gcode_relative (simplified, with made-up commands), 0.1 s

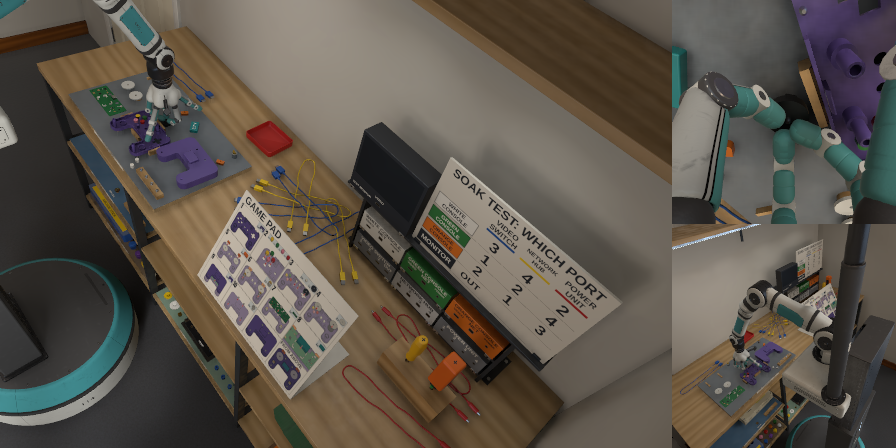R 617 88 831, 0 0 -100, -21 98 0, 9, tips 0 -13 133, 109 -35 132, 8 10 133, -8 10 133, -111 -36 131. Base. Camera 40 -1109 1983, 51 37 -78, 73 -66 17

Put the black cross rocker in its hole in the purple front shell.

G91 G1 X5.3 Y-0.1 Z-0.1 A0.0 B0.0 C0.0 S9.8
